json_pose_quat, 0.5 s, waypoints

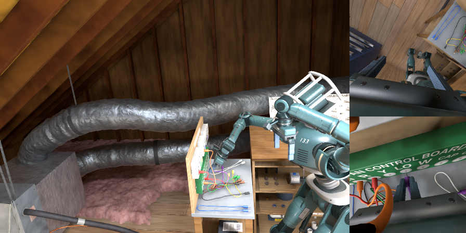R 525 -310 89, 54 -19 -82, -34 -94 -1, 12. L 331 250 448, 0 0 -100, 0 -100 0, 110. Base. Camera 886 1316 1038, -10 -94 -32, -98 14 -11
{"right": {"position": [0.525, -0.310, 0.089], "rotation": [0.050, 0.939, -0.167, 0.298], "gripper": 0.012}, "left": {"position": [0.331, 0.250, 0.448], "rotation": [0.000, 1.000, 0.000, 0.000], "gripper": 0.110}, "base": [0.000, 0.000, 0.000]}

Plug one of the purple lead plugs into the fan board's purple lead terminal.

{"right": {"position": [0.537, -0.314, 0.090], "gripper": 0.000}}
